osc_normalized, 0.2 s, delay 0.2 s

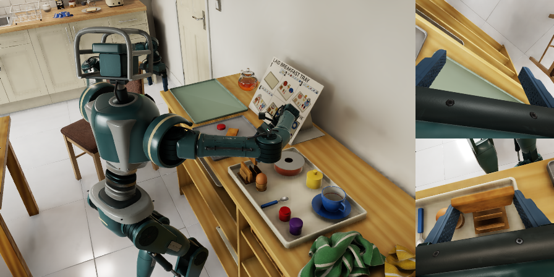R 381 -303 117, -67 31 -68, 41 91 1, 81. L 420 332 215, 0 0 -100, -1 100 0, 110. Base. Camera -560 -1049 976, 57 61 -55, 70 -71 -6

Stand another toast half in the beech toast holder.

[-0.004, -0.002, -0.172, 0.000, 0.000, 0.000, -0.45, 0.000, 0.000, 0.000, 0.000, 0.000, 0.000, -1.00, 0.000, 0.000, 0.000]
